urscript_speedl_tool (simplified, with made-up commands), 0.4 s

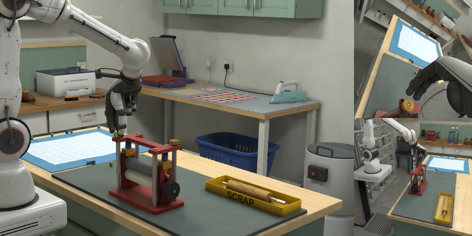R -188 417 1749, 2 100 1, -39 0 92, 37, tips 21 37 177, 33 96 178, 9 96 178, -14 57 94, -30 55 84. Base. Camera 660, 0 21 98, 100 -1 0

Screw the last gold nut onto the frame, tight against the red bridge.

speedl(in_tool([-0.002, 0.001, 0.007, -0.01, 0.00, -1.69]), a=5)
rq_move(185)
set_thumb([0.000, 0.000, 0.000])
set_index([0.000, 0.000, 0.000])
set_middle([0.000, 0.000, 0.000])
set_ring([0.000, 0.000, 0.000])
set_little([0.000, 0.000, 0.000])
set_base([0.000, 0.000, 0.000])
